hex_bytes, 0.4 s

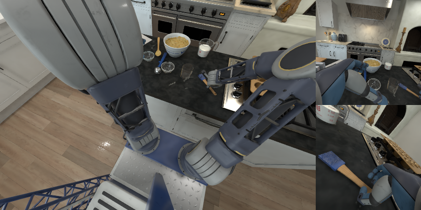R 380 597 479, -8 97 23, 93 -1 36, 17, tips 14 19 91, 14 61 92, 5 36 63, -8 34 56. L -71 311 479, 84 54 6, 1 10 -100, 81, tips 13 10 103, 18 -89 104, 3 -89 105, -11 -90 102. Camera 619, 0 88 48, 100 0 0

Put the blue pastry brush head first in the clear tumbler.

7D27F7900800800800C92800800800800800800800800800800800800800800800800800800000800800800800800800800800800800800800
